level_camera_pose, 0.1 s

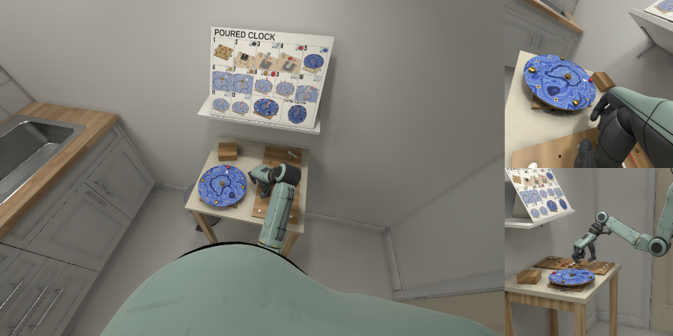R 31 765 468, -1 100 0, -57 0 82, 25, tips 22 25 129, 22 87 131, 8 53 90, -13 48 80. Base. Head -17 53. Camera 822, 0 80 61, 100 0 0
R508691367499600500443500582025t500500500i500500500m500500500r500500500 B500500500 E500500

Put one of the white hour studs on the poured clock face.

R512695367500600500443500582014t500508500i501494500r500500501
